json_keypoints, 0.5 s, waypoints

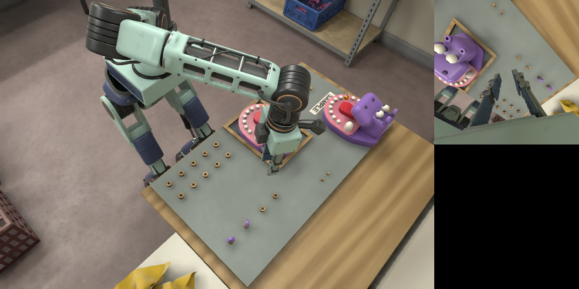R 551 -36 137, -1 1 -100, 84 -54 -1, 32. Base. Camera 741 -418 865, -38 38 -85, 70 71 0
{"arm": {"points": [551.9, -36.8, 257.4, 529.0, -21.7, 137.7, 573.0, -50.0, 137.2]}, "base": [0.0, 0.0, 0.000]}

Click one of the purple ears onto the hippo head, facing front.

{"arm": {"points": [602.0, -165.3, 197.8, 590.6, -141.7, 77.8, 614.1, -188.5, 77.8]}, "base": [-0.1, -0.1, 0.000]}
